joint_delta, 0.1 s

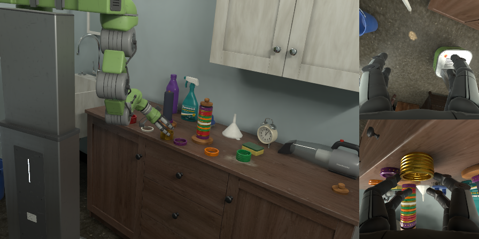R joints -19 -23 48 69 104 94 136, 525 -237 51, 46 -61 -65, 80 61 0, 64, tips 18 -44 147, 18 36 147, -18 24 145, -18 -24 145. L joints 45 -17 61 61 49 -134 95, 364 478 59, 0 0 -100, 0 -100 0, 126, tips 18 74 147, 18 -74 147, -18 -74 147, -18 74 147. Torso joints 734. Base. Camera -987 -876 646, 89 34 -31, 39 -92 9

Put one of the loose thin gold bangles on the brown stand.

R499497505504498506494485t500504500i500495500m500507501r500493501 B500500500
